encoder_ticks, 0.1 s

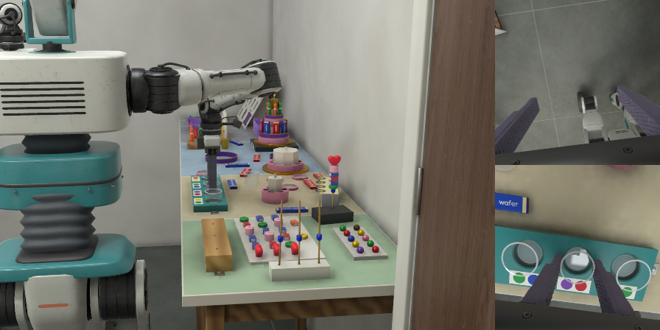R joints 95 62 -114 92 -88 71 -59, 466 -383 46, -1 0 -100, -100 1 1, 50. L joints 120 42 -95 105 -65 98 -115, 406 172 312, 0 0 -100, 0 -100 0, 128. Torso joints 374. Base. Camera -1308 -262 556, 96 -13 -24, -13 -99 0
3131,2751,748,3100,1045,2852,1371,50,3409,2521,969,3248,1313,3167,739,128,374,0,0,2048

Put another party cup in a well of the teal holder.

3131,2751,748,3101,1045,2851,1372,70,3409,2521,969,3248,1313,3167,739,128,374,0,0,2048
